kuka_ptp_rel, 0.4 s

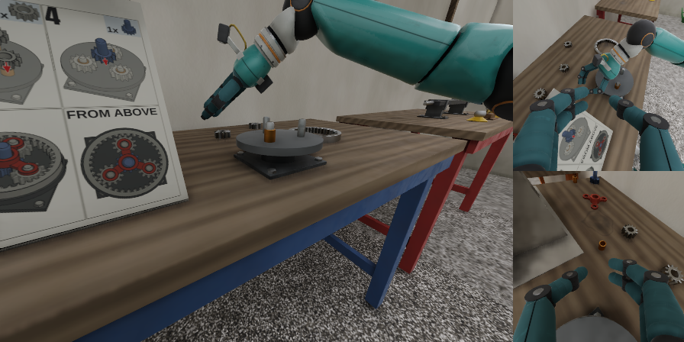R joints 77 42 -34 90 80 -65 60, 611 -4 109, 29 70 -65, 96 -23 17, 29, tips 0 -24 144, 12 22 145, -12 22 145. L joints 138 80 -90 125 -86 44 -57, 493 54 283, 51 -55 -66, -75 -66 -3, 29, tips 0 24 146, 12 -22 147, -12 -23 147. Torso joints 422. Base. Camera 192 -18 140, 90 -18 -39, -20 -98 0

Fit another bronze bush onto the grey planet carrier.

R: PTP_REL {A1 3.68, A2 -8.78, A3 -4.83, A4 -6.91, A5 -11.85, A6 5.40, A7 7.14}
R: GRIP(37.7)
L: PTP_REL {A1 1.28, A2 2.54, A3 0.41, A4 -0.18, A5 3.63, A6 0.78, A7 -2.06}
SET_torso({t1 -1.1})
